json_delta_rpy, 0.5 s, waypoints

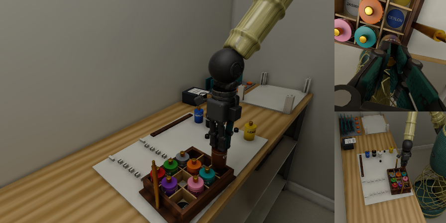R 492 58 1028, 0 0 -100, 3 -100 0, 11. Base. Camera 186 482 1390, 71 -54 -44, -63 -78 -6

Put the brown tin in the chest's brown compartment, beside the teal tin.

{"arm": {"position": {"x": 1.3, "y": 1.9, "z": -7.7}, "rotation": {"roll": 0.2, "pitch": -0.1, "yaw": 0.0}, "grip": 0.00}}
